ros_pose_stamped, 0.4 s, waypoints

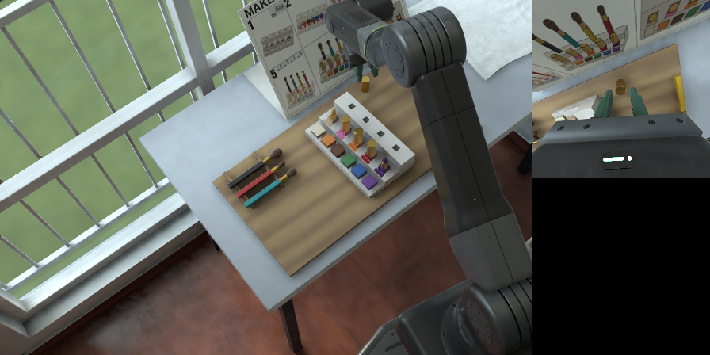R 710 -116 72, 1 0 -100, -10 -100 0, 31. Base. Camera -56 379 1251, 46 -12 -88, -42 -90 -10
pose: {position: {x: 0.7103, y: -0.1158, z: 0.0717}, orientation: {x: -0.999, y: 0.048, z: -0.003, w: 0.002}}
gripper: {position: 0.0308}
base: {forward: 0.0000, left: 0.0000, turn_left: 0.000}

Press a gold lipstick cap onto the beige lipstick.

pose: {position: {x: 0.7102, y: -0.1148, z: 0.0638}, orientation: {x: -0.999, y: 0.048, z: -0.003, w: 0.002}}
base: {forward: -0.0002, left: 0.0001, turn_left: 0.000}
